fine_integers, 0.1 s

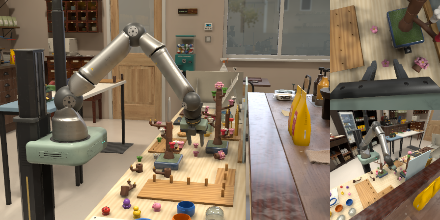R 548 170 63, 5 44 -90, 99 -12 0, 44. Camera 740 -1422 526, -20 96 -19, 98 20 0
54806,17009,6311,-20923,-18519,-4840,4400

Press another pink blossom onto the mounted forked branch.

54811,17009,6316,-20924,-18513,-4848,4400
